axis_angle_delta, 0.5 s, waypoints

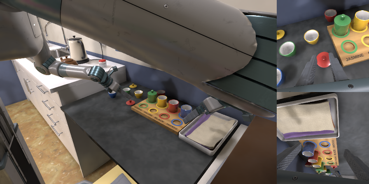R 650 -180 913, 0 60 -80, -100 0 0, 128. L 488 264 848, 66 12 -74, 18 -98 0, 36. Base. Camera 187 -599 1331, 36 82 -45, 91 -42 -4

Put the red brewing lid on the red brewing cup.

right position: 0.0 0.0 0.0
left position: 2.0 0.3 -3.4
base: 0.0 0.0 0.0
